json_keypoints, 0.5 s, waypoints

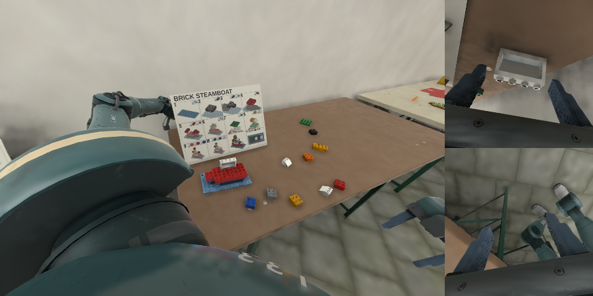R 513 -129 841, -18 15 -97, -59 -80 -2, 72. L 426 741 812, 64 0 -77, -1 100 -1, 85. Base. Head 50 40. Camera 84 65 1257, 50 58 -64, 76 -65 0
{"right": {"points": [534.2, -147.0, 957.5, 540.2, -92.1, 841.5, 485.7, -166.0, 840.0]}, "left": {"points": [349.1, 740.8, 903.8, 425.7, 792.9, 811.4, 426.7, 688.2, 812.4]}, "base": [0.0, 0.0, 0.000], "head": [0.865, 0.699]}

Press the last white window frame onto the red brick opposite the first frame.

{"right": {"points": [534.4, -146.7, 957.4, 540.2, -91.9, 841.3, 485.7, -165.8, 840.0]}, "left": {"points": [349.3, 740.8, 883.3, 425.8, 793.1, 790.9, 426.8, 688.5, 791.7]}, "base": [0.1, 0.0, 0.000]}
